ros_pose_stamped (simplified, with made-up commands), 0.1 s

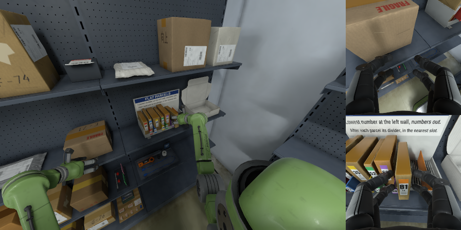R 690 -398 1154, 88 3 -48, 5 -100 1, 40, tips 18 -28 147, 18 28 146, -18 28 147, -18 -28 147. L 610 155 1123, 65 -36 -67, -49 -87 0, 45, tips 18 31 146, 18 -30 147, -18 -31 146, -18 31 146. Base. Head -29 35. Camera 111 -44 1653, 71 -40 -58, -49 -87 0
right_pose: {position: {x: 0.6898, y: -0.3980, z: 1.1537}, orientation: {x: -0.859, y: -0.024, z: -0.511, w: 0.006}}
right_gripper: {position: 0.0397}
right_thumb: {thumb_x: 0.0182, thumb_y: -0.0277, thumb_z: 0.1466}
right_index: {index_x: 0.0184, index_y: 0.0280, index_z: 0.1465}
right_middle: {middle_x: -0.0184, middle_y: 0.0283, middle_z: 0.1469}
right_ring: {ring_x: -0.0184, ring_y: -0.0281, ring_z: 0.1467}
left_pose: {position: {x: 0.6100, y: 0.1551, z: 1.1232}, orientation: {x: 0.883, y: -0.232, z: 0.394, w: 0.102}}
left_gripper: {position: 0.0451}
left_thumb: {thumb_x: 0.0184, thumb_y: 0.0306, thumb_z: 0.1464}
left_index: {index_x: 0.0184, index_y: -0.0304, index_z: 0.1465}
left_middle: {middle_x: -0.0184, middle_y: -0.0306, middle_z: 0.1465}
left_ring: {ring_x: -0.0184, ring_y: 0.0305, ring_z: 0.1463}
base: {forward: 0.0000, left: 0.0000, turn_left: 0.000}
head: {pan: -0.514, tilt: 0.612}

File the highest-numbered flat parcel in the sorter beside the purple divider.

right_pose: {position: {x: 0.6727, y: -0.3988, z: 1.1523}, orientation: {x: -0.818, y: -0.023, z: -0.575, w: 0.010}}
right_gripper: {position: 0.0403}
right_index: {index_x: 0.0184, index_y: 0.0287, index_z: 0.1464}
right_middle: {middle_x: -0.0184, middle_y: 0.0287, middle_z: 0.1469}
right_ring: {ring_x: -0.0184, ring_y: -0.0282, ring_z: 0.1467}
left_pose: {position: {x: 0.6094, y: 0.1552, z: 1.1236}, orientation: {x: 0.883, y: -0.232, z: 0.395, w: 0.102}}
left_thumb: {thumb_x: 0.0184, thumb_y: 0.0307, thumb_z: 0.1464}
left_index: {index_x: 0.0184, index_y: -0.0307, index_z: 0.1466}
left_middle: {middle_x: -0.0184, middle_y: -0.0300, middle_z: 0.1469}
left_ring: {ring_x: -0.0184, ring_y: 0.0307, ring_z: 0.1462}
